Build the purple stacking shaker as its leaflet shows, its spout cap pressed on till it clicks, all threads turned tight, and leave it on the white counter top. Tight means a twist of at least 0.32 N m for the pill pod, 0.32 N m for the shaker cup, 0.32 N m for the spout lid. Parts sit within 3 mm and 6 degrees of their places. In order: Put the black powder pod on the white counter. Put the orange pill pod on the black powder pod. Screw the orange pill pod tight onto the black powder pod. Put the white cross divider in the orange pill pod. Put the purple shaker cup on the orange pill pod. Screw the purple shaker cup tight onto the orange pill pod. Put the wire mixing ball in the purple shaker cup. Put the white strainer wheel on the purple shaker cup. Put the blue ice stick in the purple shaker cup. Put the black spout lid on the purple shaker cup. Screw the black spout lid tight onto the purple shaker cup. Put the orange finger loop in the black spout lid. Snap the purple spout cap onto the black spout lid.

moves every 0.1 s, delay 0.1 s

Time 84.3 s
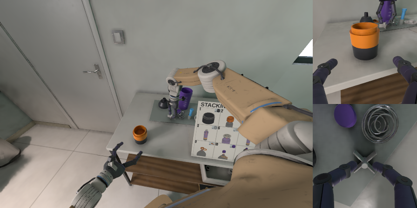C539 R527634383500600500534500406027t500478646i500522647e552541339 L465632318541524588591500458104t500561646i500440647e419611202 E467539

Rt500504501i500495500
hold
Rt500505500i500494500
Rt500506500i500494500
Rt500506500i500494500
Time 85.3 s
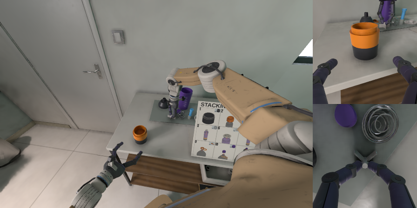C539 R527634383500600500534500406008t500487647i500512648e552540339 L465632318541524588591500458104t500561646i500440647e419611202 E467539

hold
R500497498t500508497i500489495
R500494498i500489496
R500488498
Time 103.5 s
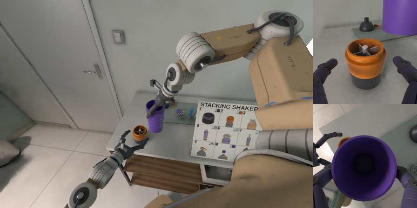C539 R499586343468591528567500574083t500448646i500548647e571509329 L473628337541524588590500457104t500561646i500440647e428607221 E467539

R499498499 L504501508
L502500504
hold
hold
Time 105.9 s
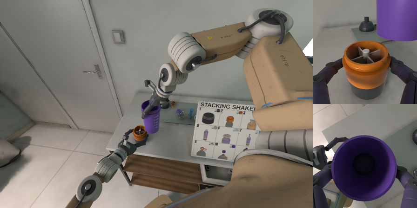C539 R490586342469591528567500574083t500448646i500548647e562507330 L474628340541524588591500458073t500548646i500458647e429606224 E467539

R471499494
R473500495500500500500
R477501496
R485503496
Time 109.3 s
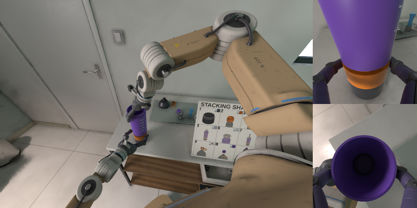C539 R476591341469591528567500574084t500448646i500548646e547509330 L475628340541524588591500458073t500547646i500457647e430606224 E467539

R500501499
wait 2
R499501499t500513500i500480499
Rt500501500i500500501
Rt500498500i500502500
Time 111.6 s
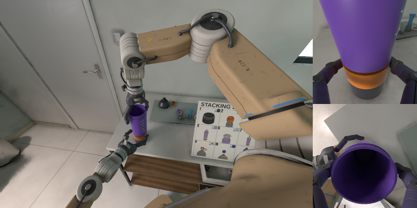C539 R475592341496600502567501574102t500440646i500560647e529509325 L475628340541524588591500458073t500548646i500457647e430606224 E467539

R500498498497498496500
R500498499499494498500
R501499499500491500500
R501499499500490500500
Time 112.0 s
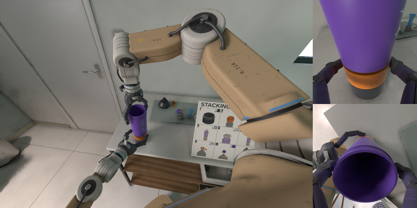C539 R475592341500600499561501579102t500440646i500560647e526509323 L475628340541524588591500458073t500547646i500457647e430606224 E467539

R501498499500490500500
R500498499501490500500
R501499499501490500500
R501499499500490500500
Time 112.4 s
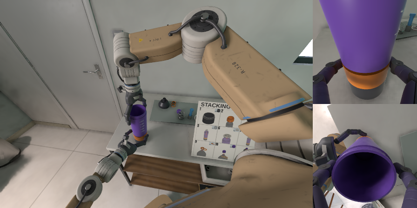C539 R475592341500600500548500588102t500440646i500560647e526508323 L475628340541524588591500458073t500547646i500457647e430606224 E467539

R500499499500490500500
R500499499500490500500
R500498499500493500500
R500498499500497500500
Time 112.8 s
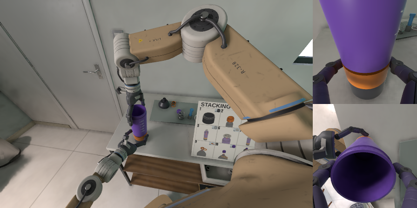C539 R475592341500600500535500594102t500440646i500560647e526507322 L475628340541524588591500458073t500547646i500457647e430606224 E467539

hold
R501499498
hold
hold
hold
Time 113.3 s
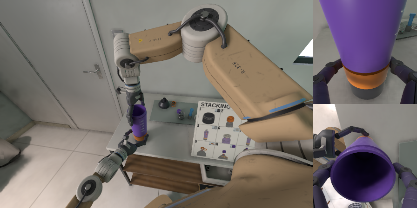C539 R476592341500600500535500594102t500440646i500560647e526507322 L475628340541524588591500458073t500547646i500457647e430606224 E467539

hold
R501499499
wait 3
Rt500511500i500489500
hold
Rt500509500i500489500
Rt500497500i500499500
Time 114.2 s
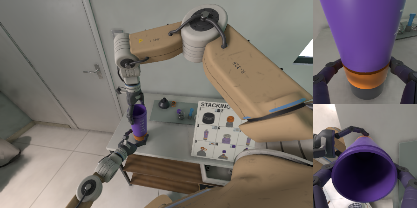C539 R476592341500600500534500594086t500448646i500551647e526507323 L475628340541524588591500458073t500547646i500457647e430606224 E467539

Rt500507501i500484500
Rt500519500i500469497
Rt500526499i500463494
hold
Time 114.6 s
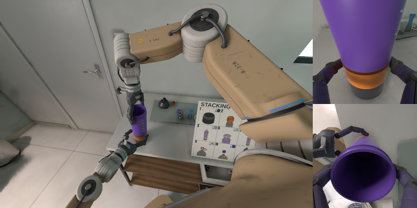C539 R476592341500600500534500594083t500448646i500548647e526507323 L475628340541524588591500458073t500547646i500457647e430606224 E467539

R500499498500506500500t500530497i500459491
R501499498500517500500
R501499499500531500500
R501499498500544500500e499504502
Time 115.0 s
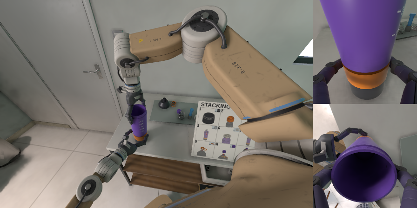C539 R476592341500600500557500582083t500449646i500548647e526509323 L475628340541524588590500457073t500547646i500457647e430606224 E467539

R502499497500551500500e499501500
R501499497500553500500e499500499
R501499497500554500500
R501499498500553500500e498503501
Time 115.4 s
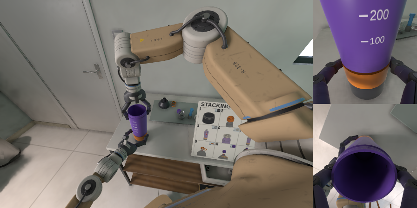C539 R476592341500600500598500517083t500449646i500548647e527509324 L475628340541524588590501457073t500547646i500457647e430606224 E467539

R500499498500555500500e498499499
R500499497501553500500e498499498
R500499497500554500500e498502499 Le496498503
R500499498500553500500e497501499
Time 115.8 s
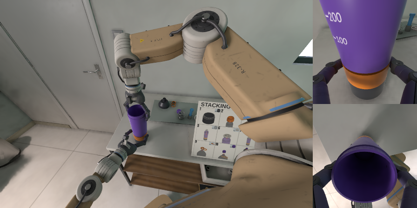C539 R476592341500600500580500440083t500449646i500548647e527508324 L475628340541524588590501457073t500547646i500457647e429606224 E467539

R499499498500555500500
R499498498500553500500e497503500
R499499498500554500500e497499498
R499499498501553500500
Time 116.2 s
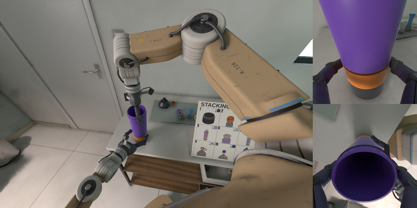C539 R475592340500600500509500400083t500449646i500548647e526509323 L475628340541524588590500457073t500547646i500457647e429606224 E467539

R499498498501553500500e497501499
R500499499500554500500e497500498
R500499499500553500500e497502499
R499498499500553500500e497502499
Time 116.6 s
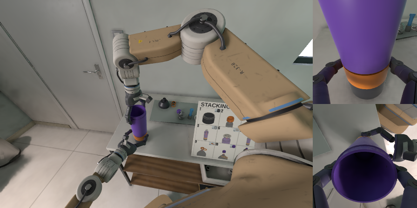C539 R475592340500600500434500425083t500449646i500549647e526509323 L475628340541524588590500457073t500547646i500457647e429606224 E467539

R499498500500554500500e496502499
R500499500500554500500e497502499
R500499500501555500500e498501499
R500498499501553500500e497501499
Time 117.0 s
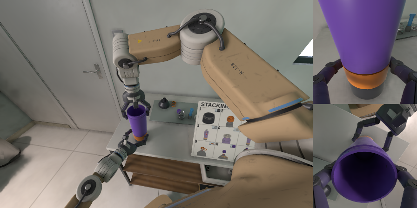C539 R475592341500600500400500498083t500449646i500548647e525509323 L475628340541524588590500457073t500547646i500457647e429606224 E467539

R500499499500553500500e498502500
R501499500500554500500e498502500
R501498500500547500500
R501498499500537500500e499504501
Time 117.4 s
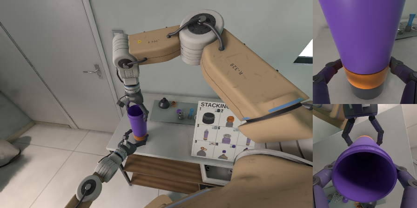C539 R475592341500600500427500568083t500449646i500548647e525510324 L475628340541524588590500457073t500547646i500457647e429606224 E467539

R501499499500524500500t500514500i500478498
Rt500500499i500500501
Rt500498500i500502500
R500498498500500500500t500496500i500504500
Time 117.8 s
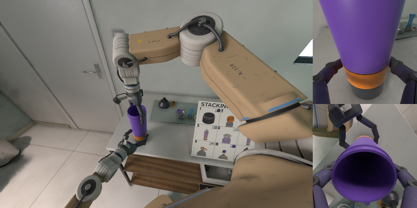C539 R475592341500600500443500582087t500446645i500550647e525510324 L475628340541524588590500457073t500547646i500457647e429606224 E467539

Rt500493501i500508500
Rt500494500
Rt500496500
R501499499t500499500i500502499
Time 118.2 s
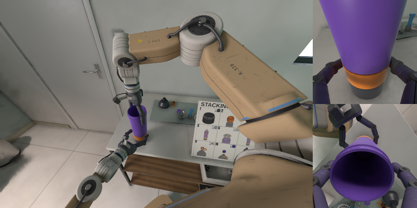C539 R475592341500600499443501582102t500439646i500558647e525510324 L475628340541524588590500457073t500547646i500457647e429606224 E467539

Rt500501500
Rt500502500
R500499498500495500500
R500499498501485500500
R500498498501472500500
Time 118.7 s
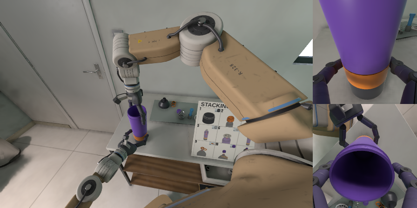C539 R475592341500600500434500575101t500441646i500558646e525510324 L475628340541524588590500457073t500547646i500457647e429606224 E467539

R500498498500461500500
R500499497500454500500
R500499497500452500500e498491493
R500499498500452500500
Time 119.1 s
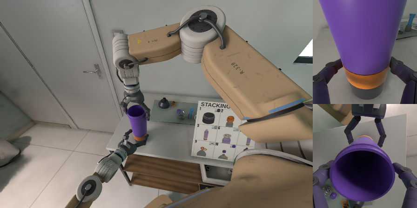C539 R475592341500600500402500519101t500441646i500558646e525506321 L475628340541524588591500457073t500547646i500457647e429606224 E467539

R501498498500452500500
R501498497500451500500e499499499
R501499497500452500500
R501499498500453500500e499502501
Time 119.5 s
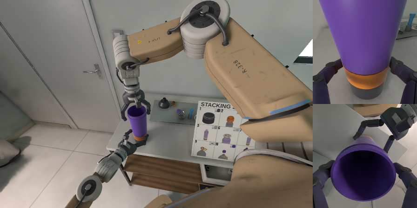C539 R475592341500600500415500448101t500441646i500558646e525504320 L475628340541524588591500458073t500547646i500457647e429606224 E467539

R501498498500452500500
R501499498500451500500e499502501
R501499498500452500500
R501498498500452500500e498501500
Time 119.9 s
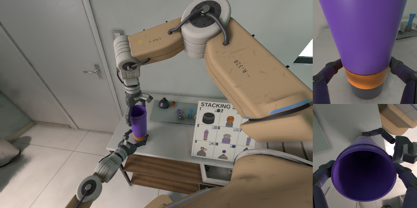C539 R475592340500600500472500404101t500441646i500558646e526504320 L475628340541524588591500458073t500547646i500457647e429606224 E467539

R501498498500451500500e499503501
R501499499500457500500
R501499498500467500500e498503501
R501498498501479500500t500512500i500488500
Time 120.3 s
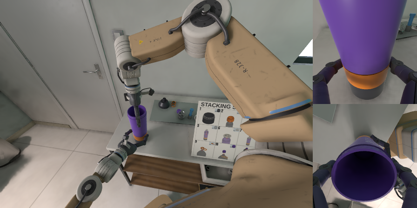C539 R476592340500600500534500406101t500441646i500558646e526505321 L475628340541524588591500458073t500547646i500457647e429606224 E467539

hold
R500499499500498500500i500488500
Rt500500501i500494501
Rt500510501i500478500
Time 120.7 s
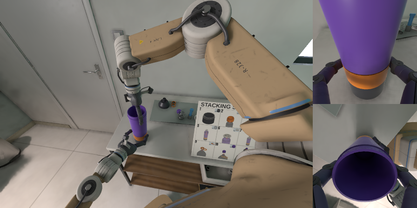C539 R476592341500600500542500409086t500447646i500550646e526505321 L475628340541524588591501458073t500547646i500457647e429606224 E467539

Rt500522499i500464495
R501499498500507500500t500526498i500462494
R500499498500517500500t500529496i500459491
R500499498500530500500
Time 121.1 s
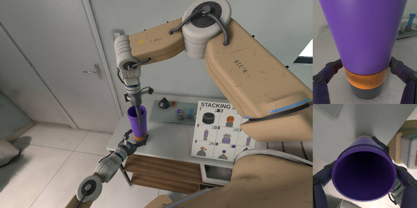C539 R476592340500600500531500405083t500449646i500549647e526505321 L475628340541524588590501457073t500547646i500457647e429606224 E467539

R499499498500544500500i500458491
R499499499500552500500
R499499499501553500500e496507502
R499499499501554500500
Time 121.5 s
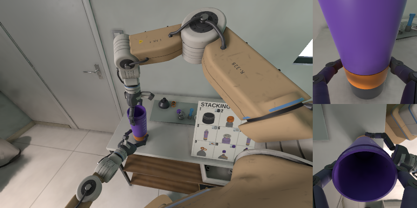C539 R475593340500600500459500409083t500449646i500549647e526509323 L475628340541524588590500457073t500547646i500457647e429606224 E467539

R499498499500554500500e496503499
R500498500500554500500e496500498
R500498499500554500500e496501499
R500498500500554500500e497501499
